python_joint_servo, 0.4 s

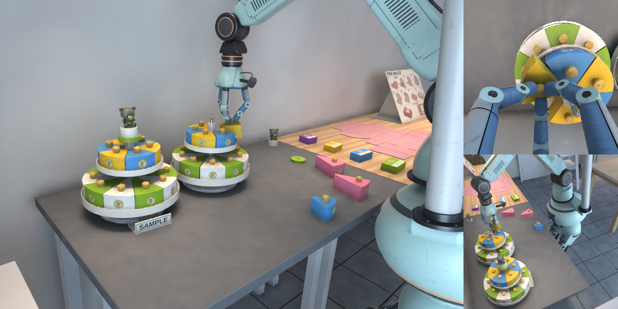R joints -15 28 89 -3 57 -39, 509 130 203, -2 -2 -100, 57 82 -2, 12, tips 0 -15 145, 12 6 144, -11 7 145. Torso joints 273. Base. Camera -232 819 455, 68 -65 -34, -67 -74 5
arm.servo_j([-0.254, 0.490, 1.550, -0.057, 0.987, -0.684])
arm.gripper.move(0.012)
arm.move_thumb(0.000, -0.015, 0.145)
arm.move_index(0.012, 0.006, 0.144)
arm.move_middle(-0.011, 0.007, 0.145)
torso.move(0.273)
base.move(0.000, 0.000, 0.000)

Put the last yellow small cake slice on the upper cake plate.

arm.servo_j([-0.250, 0.480, 1.557, -0.043, 0.981, -0.697])
arm.gripper.move(0.000)
arm.move_thumb(0.000, -0.007, 0.142)
arm.move_index(0.003, 0.001, 0.139)
arm.move_middle(-0.002, 0.001, 0.139)
